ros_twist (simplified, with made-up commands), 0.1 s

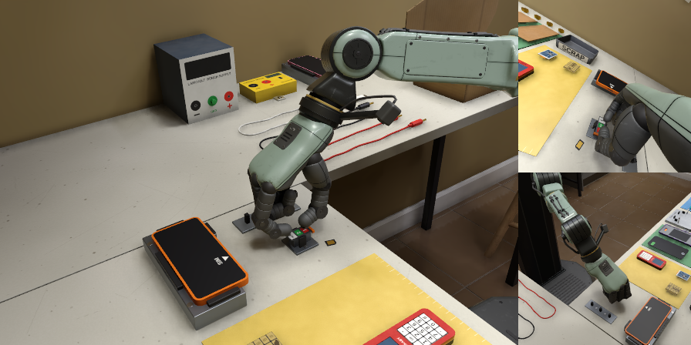R 617 -144 20, -2 12 -99, 100 -5 -3, 4, tips 22 40 129, 24 72 131, 8 53 89, -14 49 79. Camera 893 336 461, -36 -77 -52, -89 46 -6

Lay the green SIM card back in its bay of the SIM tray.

twist: {linear: {x: 0.013, y: 0.002, z: 0.019}, angular: {x: -0.07, y: -0.12, z: 0.00}}
gripper: {position: 0.003}
thumb: {thumb_x: 0.000, thumb_y: 0.000, thumb_z: 0.000}
index: {index_x: 0.000, index_y: 0.000, index_z: 0.000}
middle: {middle_x: 0.000, middle_y: 0.000, middle_z: 0.000}
ring: {ring_x: 0.000, ring_y: 0.000, ring_z: 0.000}
